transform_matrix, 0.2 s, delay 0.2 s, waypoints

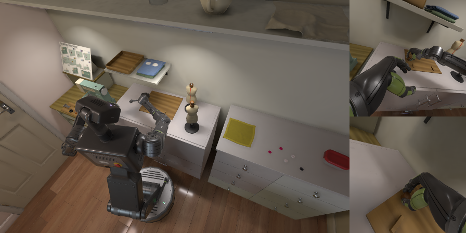R 645 78 36, 22 6 -97, 93 28 23, 17, tips 15 29 124, 24 57 125, 7 65 126, -10 40 63, -21 39 58. L 401 219 178, -1 -82 -58, -100 1 1, 48, tips 15 -15 125, 24 -78 125, 7 -78 125, -10 -40 66, -21 -39 60. Base. Camera -316 -458 1147, 58 16 -80, 17 -98 -7
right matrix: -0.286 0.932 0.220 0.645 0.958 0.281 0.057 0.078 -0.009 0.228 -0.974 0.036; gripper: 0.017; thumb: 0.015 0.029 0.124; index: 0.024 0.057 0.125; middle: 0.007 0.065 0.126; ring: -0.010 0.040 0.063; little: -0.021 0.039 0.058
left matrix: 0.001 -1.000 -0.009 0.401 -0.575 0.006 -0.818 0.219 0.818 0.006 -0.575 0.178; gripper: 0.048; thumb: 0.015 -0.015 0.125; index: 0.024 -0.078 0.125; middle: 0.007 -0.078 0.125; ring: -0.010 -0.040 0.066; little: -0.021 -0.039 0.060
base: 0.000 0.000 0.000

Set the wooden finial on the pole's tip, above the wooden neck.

right matrix: -0.286 0.935 0.211 0.630 0.958 0.281 0.057 0.068 -0.006 0.218 -0.976 0.078; gripper: 0.003; thumb: 0.016 0.044 0.120; index: 0.022 0.050 0.123; middle: 0.006 0.054 0.122; ring: -0.010 0.040 0.058; little: -0.020 0.039 0.055
left matrix: 0.001 -1.000 -0.009 0.401 -0.579 0.007 -0.815 0.219 0.815 0.006 -0.579 0.178; gripper: 0.049; ring: -0.010 -0.040 0.065
base: 0.000 0.000 -0.001
